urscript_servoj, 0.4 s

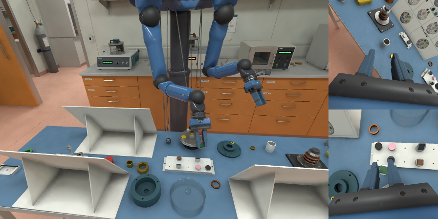R joints -25 9 92 -15 -70 -152, 581 -46 92, 56 -2 -83, -3 -100 0, 23. L joints 15 -18 135 0 -72 -160, 448 314 204, 68 19 -70, 48 -84 24, 40. Torso joints 793. Base. Camera 1147 -290 647, -85 11 -51, 15 99 -3
servoj([-0.4322, 0.1598, 1.5989, -0.2697, -1.2238, -2.6549]) # right
rq_move(193) # right
servoj([0.2570, -0.3160, 2.3566, -0.0071, -1.2511, -2.7870]) # left
rq_move(146) # left
set_torso([0.793])
set_base([0.000, 0.000, 0.0000])

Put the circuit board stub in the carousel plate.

servoj([-0.4803, 0.0010, 1.7943, -0.3982, -1.3463, -2.4154]) # right
rq_move(254) # right
servoj([0.2574, -0.3140, 2.3544, -0.0069, -1.2516, -2.7872]) # left
set_base([0.000, 0.000, 0.0002])
